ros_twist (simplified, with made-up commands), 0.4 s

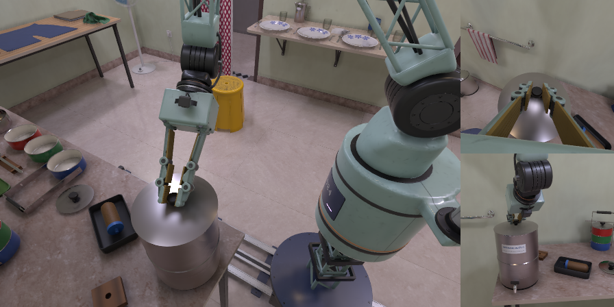R 586 119 327, 18 77 -61, 97 -23 -1, 28. Camera 457 473 799, -1 -72 -69, -100 1 0

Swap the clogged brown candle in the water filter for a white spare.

twist: {linear: {x: -0.001, y: 0.000, z: -0.001}, angular: {x: -0.02, y: 0.00, z: 0.00}}
gripper: {position: 0.050}
